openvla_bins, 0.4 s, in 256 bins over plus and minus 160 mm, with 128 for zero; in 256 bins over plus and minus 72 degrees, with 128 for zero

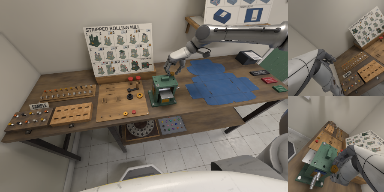R 169 -136 650, 0 61 79, -100 -4 3, 26, tips 15 29 134, 25 72 136, 7 71 135, -11 43 68. L -569 -76 257, 0 62 78, 16 77 -62, 104, tips 9 10 133, 25 -112 135, 6 -113 135, -11 -113 131. Base. Head -9 51. Camera 600, 0 -62 -78

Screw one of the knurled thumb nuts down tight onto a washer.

127 128 128 128 77 64 53 128 131 128 128 124 127 128 126 128 128 128 129 128 128 128 128 128 128 255 128 128 128 128 128 128 128 128 128 128 128 128 128 128 128 128 128
